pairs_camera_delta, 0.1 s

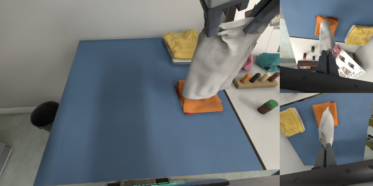R 220 -136 271, -15 41 90, 7 91 -40, 3. L 139 -128 267, 38 35 86, -8 -91 40, 3. Base. Head -5 55. Camera 546, 0 -57 -82

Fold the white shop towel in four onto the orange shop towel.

R: position x=+20 y=+13 z=-7 rotation rx=-1.0 ry=+0.0 rz=+0.0 grip=-3 | L: position x=+20 y=+14 z=-6 rotation rx=-1.0 ry=+1.1 rz=-0.2 grip=-1 | base forward=+0 left=+0 turn_left=+0.0
